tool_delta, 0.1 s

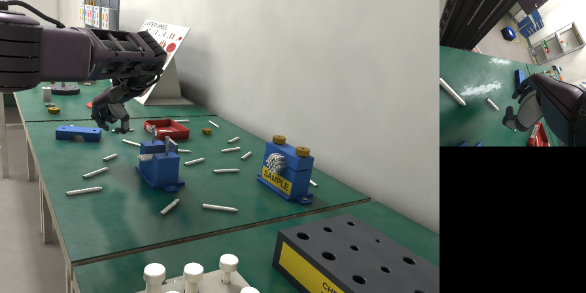R -194 251 756, 13 97 23, -89 1 46, 9, tips 14 24 91, 15 54 92, 6 36 62, -9 34 55, -18 33 49. Base. Camera 312, 4 32 95, 99 -11 0

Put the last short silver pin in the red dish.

R500506505499500498501t500499500i500500500m500500500r500500500l500500500
